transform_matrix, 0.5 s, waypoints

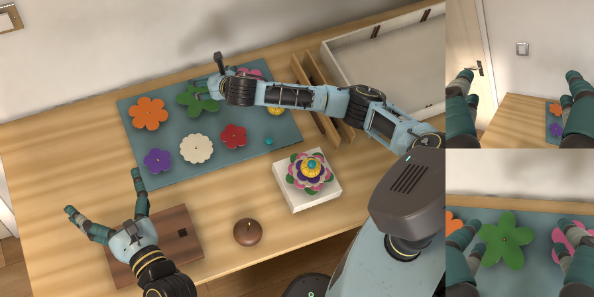R 664 -275 103, 61 -31 -73, -49 -87 -3, 96, tips 19 -56 131, 19 56 131, -19 56 131, -19 -56 131. L 538 246 472, 93 -36 -7, -37 -93 -1, 112, tips 19 66 131, 19 -66 131, -19 -66 131, -19 66 131. Base. Camera 150 486 1476, 24 -39 -89, -82 -56 3
right matrix: 0.624 -0.486 0.612 0.664 -0.373 -0.873 -0.313 -0.275 0.687 -0.033 -0.726 0.103; gripper: 0.096; thumb: 0.019 -0.056 0.131; index: 0.019 0.056 0.131; middle: -0.019 0.056 0.131; ring: -0.019 -0.056 0.131
left matrix: 0.064 -0.366 0.928 0.538 -0.035 -0.931 -0.365 0.246 0.997 -0.009 -0.073 0.472; gripper: 0.112; thumb: 0.019 0.066 0.131; index: 0.019 -0.066 0.131; middle: -0.019 -0.066 0.131; ring: -0.019 0.066 0.131
base: 0.000 0.000 0.000

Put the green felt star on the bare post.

right matrix: 0.643 -0.572 0.509 0.691 -0.447 -0.820 -0.358 -0.250 0.622 0.003 -0.783 0.084
left matrix: 0.062 -0.368 0.928 0.538 -0.035 -0.930 -0.366 0.246 0.997 -0.010 -0.071 0.472
